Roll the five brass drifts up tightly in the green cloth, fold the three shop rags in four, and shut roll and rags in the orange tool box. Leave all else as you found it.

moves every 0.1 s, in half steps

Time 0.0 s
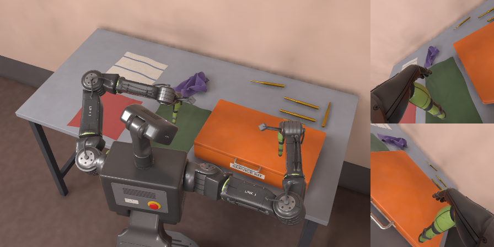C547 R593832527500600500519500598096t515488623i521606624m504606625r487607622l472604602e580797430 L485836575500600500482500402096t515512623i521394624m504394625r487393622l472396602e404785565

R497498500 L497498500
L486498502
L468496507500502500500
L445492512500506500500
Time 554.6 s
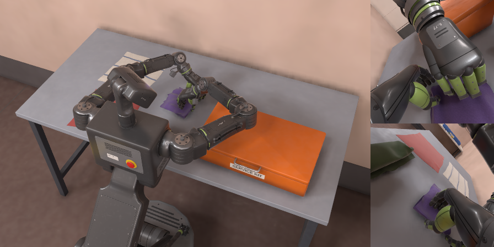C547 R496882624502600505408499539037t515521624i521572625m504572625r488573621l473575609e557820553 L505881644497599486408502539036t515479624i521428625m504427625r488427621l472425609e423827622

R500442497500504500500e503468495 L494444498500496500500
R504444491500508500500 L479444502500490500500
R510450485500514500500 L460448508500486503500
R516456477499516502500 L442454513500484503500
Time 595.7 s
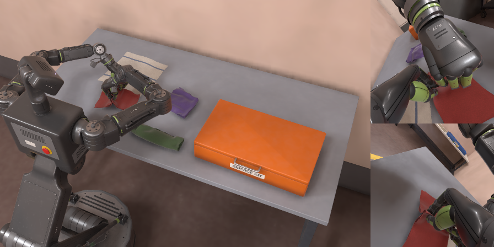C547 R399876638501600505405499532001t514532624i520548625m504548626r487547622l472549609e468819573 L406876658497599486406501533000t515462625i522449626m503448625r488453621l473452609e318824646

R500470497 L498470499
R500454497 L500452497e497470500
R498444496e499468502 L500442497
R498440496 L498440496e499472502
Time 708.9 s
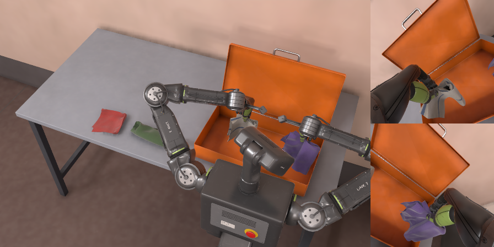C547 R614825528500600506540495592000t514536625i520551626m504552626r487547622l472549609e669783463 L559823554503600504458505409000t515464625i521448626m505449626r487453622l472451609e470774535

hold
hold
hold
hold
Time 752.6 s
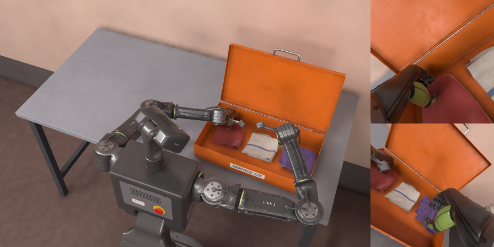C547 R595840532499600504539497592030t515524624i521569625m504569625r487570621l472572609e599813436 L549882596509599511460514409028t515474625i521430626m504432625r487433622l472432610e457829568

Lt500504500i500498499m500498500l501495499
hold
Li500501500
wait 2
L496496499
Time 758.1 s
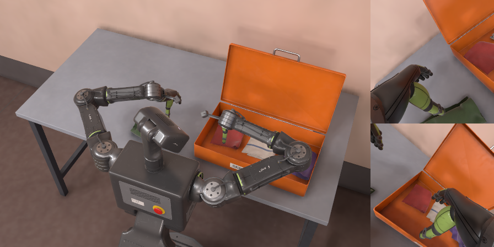C547 R539845554496600502533499594090t515494624i521599625m504600625r487600622l472600605e594796484 L478849592507600500456503410090t515506624i521401625m504401625r488400622l473404607e387817570

R410506530500498500500e448472591 L424500508499502502500
R412506528502498501500 L425500506497502500500
R413508527500498503500 L425500506498502499500
R416510526 L428502505
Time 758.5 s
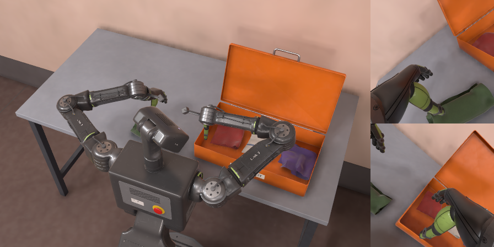C547 R519847560496600502532500595090t515494624i521599625m504600625r487600622l472600605e583791503 L461849594507600499455502411090t515506624i521401625m504401625r488400622l473404607e372817560

R416512526500496500500 L429504504500502500500
R411512525500496500500e427494569 L429506504
R408514523e423496564 L427510503499502502500
R410518520502498501500e423504558 L431518500
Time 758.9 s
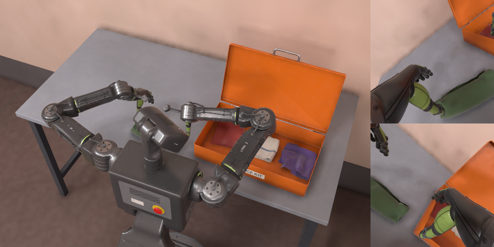C547 R500850567496600501530500595090t515494624i521599625m504600625r487600622l472600605e566791518 L445851595507600498454502411090t515506624i521401625m504401625r488400622l473404607e359817548

R417522517502496501500e427510549 L437524500
R432528513 L452530495
R447536509500498500500 L466536493499502502500
R465546505 L481542492
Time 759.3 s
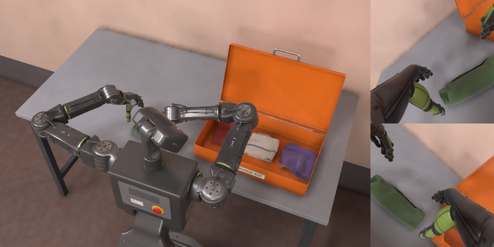C547 R484857570496600501528500596090t515494624i521599625m504600625r487600622l472600605e553794527 L434858594507600497453501412090t515506624i521401625m504401625r488400622l473404607e352817538

R477554501 L489548492500500500500
R486548500 L493542493
R494536498 L497532493
R498518496 L501516496
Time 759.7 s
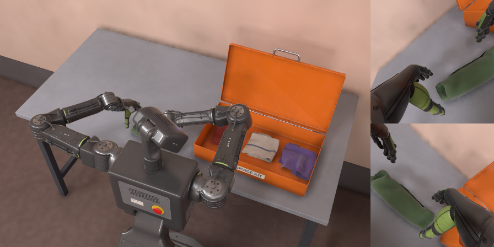C547 R480867571496600501528500596090t515494624i521599625m504600625r487600622l472600605e548800531 L432867593507600497453501412090t515506624i521401625m504401625r488400622l473404607e351818535

R500504497
hold
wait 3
R504498498
L505496496
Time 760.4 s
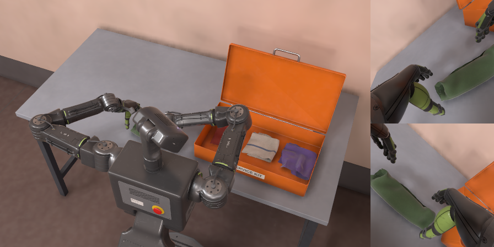C547 R481868571496600501528500596090t515494624i521599625m504600625r487600622l472600605e548801531 L432868593507600497453501412090t515506624i521401625m504401625r488400622l473404607e351818535

hold
R502498497 L502498497
hold
hold
R501506498 L502506501
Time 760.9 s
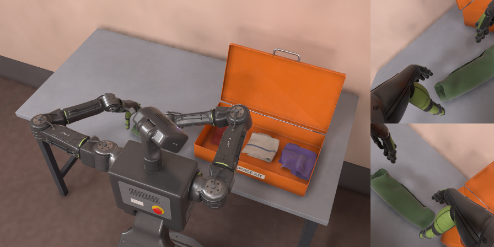C547 R481868571496600501528500596090t515494624i521599625m504600625r487600622l472600605e549801531 L432868593507600497453501412090t515506624i521401625m504401625r488400622l473404607e351818535

R502514501e499502502 L503514502
R505524503 L504524505
R505530503502500501500 L505532506
R503536502 L504534505
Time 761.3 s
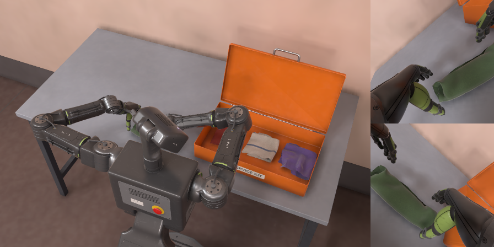C547 R481873572496600501528500596090t515494624i521599625m504600625r487600622l472600605e548803531 L433874595507600497453501412090t515506624i521401625m504401625r488400622l473404607e352819537

R503536502 L503534502
R501534498 L503534500
R502534497 L501532498
R501532498 L501528498
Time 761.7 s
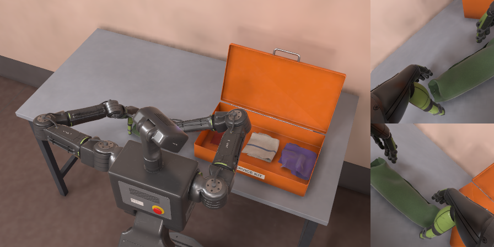C547 R482882572495600501528500596090t515494624i521599625m504600625r487600622l472600605e548809532 L433881595507600497453501412090t515506624i521401625m504401625r488400622l473404607e352821538

R501526498 L501524498
R501518498e493504503 L501516498
R500514497e493502503 L501510498
L500504497
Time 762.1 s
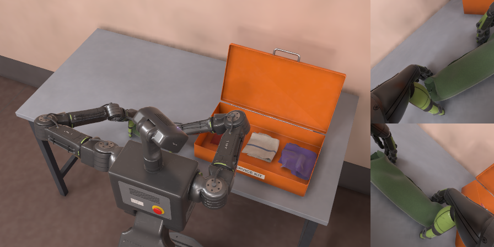C547 R482887572495600501528500596090t515494624i521599625m504600625r487600622l472600605e547811533 L433886596507600497453501412090t515506624i521401625m504401625r488400622l473404607e353822539

hold
hold
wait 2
Rt500505500i500495500m500494500r500495500l500498501 Lt500495500i500505500m500506500r500505500l499505502
hold
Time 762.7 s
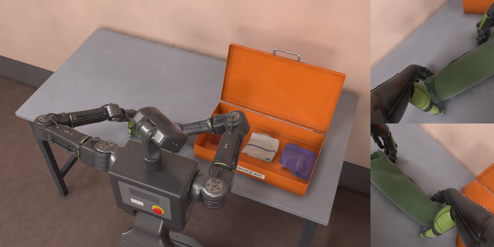C547 R481887572496600502528500596085t515497625i521596626m504598625r487597622l472599605e547811533 L433886596507600498453501412085t515503625i521404625m504402625r488403622l473408608e353822539

Rt500505500i500496500 Li500505500l500506502
Rt500505500i500496500m500494500r500495500l500498501 Lt500496500i500505500m500506501r500505500l500504500
Rt500505500i500496500l500498501 Lt500496500i500505500
Rt500505500i500496500m500495500r500495500l500498501 Lt500496500i500505500m500505500r500505500
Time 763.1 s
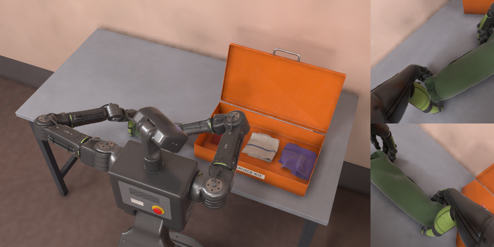C547 R481887572496600502528500596073t515503624i521591625m504591625r487591622l472597606e547811533 L433886596507600498453501412074t515498625i521410625m504407625r488409622l474417611e353822539

Rt500505500i500496500m500495501r500495500l500496502 L502500497t500496500i500505500m500505500r500505500
Rt500504500i500496500m500495501r500495500 Lt500496500i500505500m500505500r500505500l499497498
Rt500504500i500496500m500495500r500495500l500496502 Lt500496500i500505500m500505500r500505500l499497498
Rt500504500i500495500m500495500r500495500l500496501 Lt500496500i500505500m500505500r500505500l499492498
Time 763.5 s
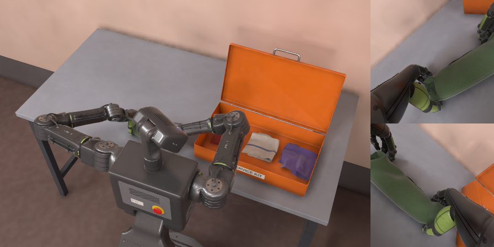C547 R482887572496600502528500596065t515507624i521587625m504588625r487586622l472593608e547811533 L433886596507600498453501412066t515494625i521415625m504411625r488414622l474417611e353822539

Rt500504500i500495500m500495500r500495500l500496501 Lt500496500i500505500m500505500r500505500
Rt500504500i500495500m500495500r500495500l500495500 Lt500496500i500505500m500505500r500505500
Rt500504500i500495500m500495500r500495500l499499500 Lt500496500i500505500m500505500r500505500
Rt500504500i500495500m500495500r500495500l499501499 Lt500496500i500505500m500505500r500505500
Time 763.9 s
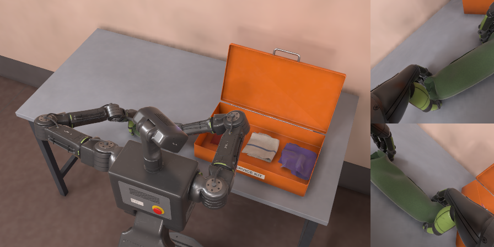C547 R482887572496600502528500596054t515512624i521580625m504582625r487579622l473583611e547811533 L433886596507600498453501412055t515489625i521422625m504416625r488421622l473409609e353822539

Rt500504500i500495500m500495500r500495500l499503498 Lt500496500i500505500m500505500r500505500
Rt500504500i500495500m500495500r500495500l499503498 Lt500496500i500505500r500505500
Rt500504500i500495500m500495500r500495500l499503498 Lt500496500i500505500m500504501r500505500
Rt500504500i500495500m500495500r500495500l499508498 Lt500496500i500505500m500504501r500505500
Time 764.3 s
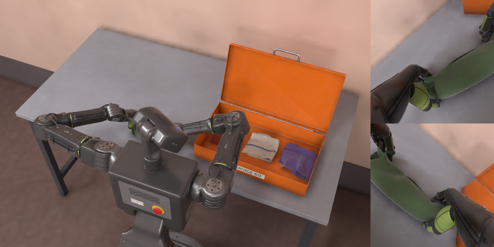C547 R482887572496600502528500596045t516516625i521576626m504576625r487573622l473583611e547811533 L433886596507600498453501412045t515485625i521428625m504420625r488427622l473409609e353822539

Rt500504500i500494500m500495500r500495500 Lt500496500i500505500m500504500r500505500
Rt499505500i500494500m500495500r500495500 Lt500496500i500505500m500505500r500505500
Ri500494500m500495501r500495500 Lt500496500i500505500m500505500r500505500
Rt499505499i500493499m500496500r500495500 Lt500495500i500505500m500505500r500505500
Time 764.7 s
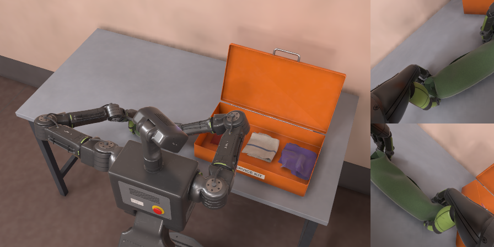C547 R481887572495600502528500596038t515519625i520572626m504571625r488567622l472590609e547811533 L433886596507600498453501412036t515481625i521433626m504425625r488433622l473409609e353822539

Rt500506499i501492499m500495500r500495500 Lt500495500i500506500m500505500r500505500
Rt500506500i501492499m500495500r500494500 Lt500495500i500506500m500505500r500505500
Ri500498499m500495500r500494500 Lt500495500i500506500m500505500r500505500
Rm500495500r500494500 Lt500495499i500507499m500505500r500505500
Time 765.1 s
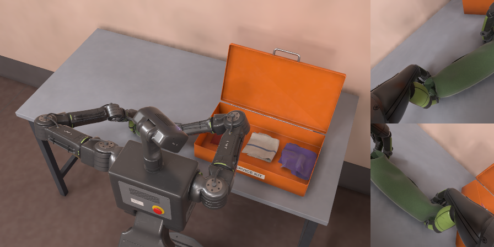C547 R482887572495600502528500596031t515521625i521571626m504565625r488560622l472590609e547811533 L433886596507600498453501412026t515476625i521438626m504432625r488439622l473409609e353822539

Rt500506500m500495500r500494500 Lt500494499i500508499m500505500r500506500
R501500498t500507500i500499500m500495500r500494500 Li500508499m500505500r500506500
Rt500507499i500499500m500495500r500494500 Li500502499m500505500r500506500
Rt500509499i500499500m500495500r500494499 Lt499496500m500505500r500506500
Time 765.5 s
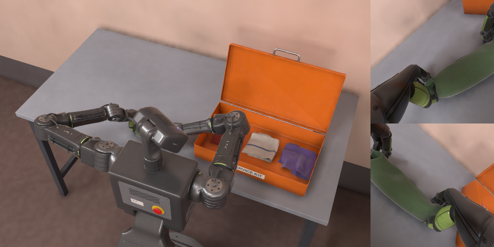C547 R481887572495600501528500596027t515524625i521572626m504560626r488553622l472590609e547811533 L433886596507600498453501412018t516473624i521441626m504438625r488447622l472409609e353822539

Rt500509499m500494500r500494499 Lm500505500r500506500
Rt500503500m500494500r500495500 Lt499496500m500505500r500506499
Rm500494500 Lt500495500m500505500
Rm500494500 Lt500494500m500505500
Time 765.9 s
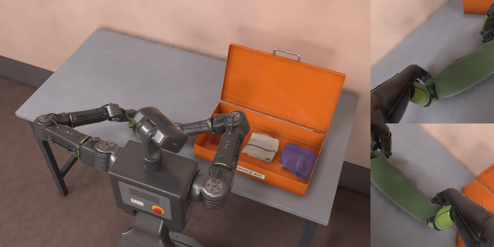C547 R482887572495600501528500596022t515526625i521572626m504553626r488547622l472590609e547811533 L433886595507600498453501412014t515471625i521441625m504443625r488453621l472409609e353822539

Rt500501499m500494499 Lt500493499m500505500
Rm500494500 Lt500492499i500501500m500505500
Rt502518495i500492498m500497498r500508500 Lt500492499m500505500
Rt503532489i500484496m501494496l500499500 Lt500497499i500501500m500505500
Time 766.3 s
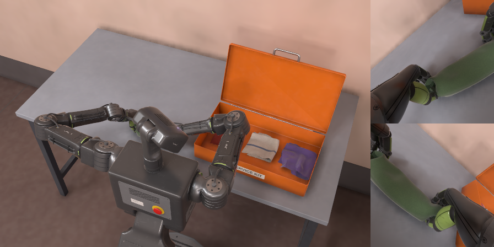C547 R482887572495600501528500596016t515529624i521570625m504549625r488551622l472591609e547811533 L433886596507600498453501412010t516468625i521440626m504447626r488453621l472409609e353822539

Rt505542482i500479494m501492494l500498501 Lm500506500
Rt504536483 Lt499495499m500504499r500498500
Ri500484495m501489495l501497501 Lt501480494i499509497m500504497r500497500l500501500
Ri500486495m501488494r500499500l501499500 Lt503466487i499516494m500507495
